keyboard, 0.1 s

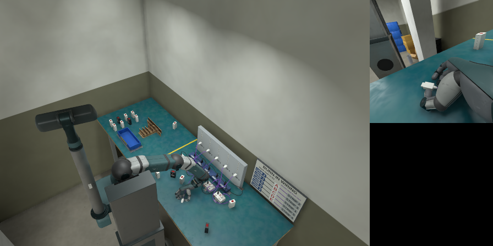R -2 1618 1052, -22 64 -73, -96 0 29, 18, tips 17 24 106, 17 71 108, 6 44 74. Base. Camera 1617, 1 65 76, 100 -1 0

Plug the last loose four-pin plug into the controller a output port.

> x5 thumb 1 6 -1 index 1 -6 0
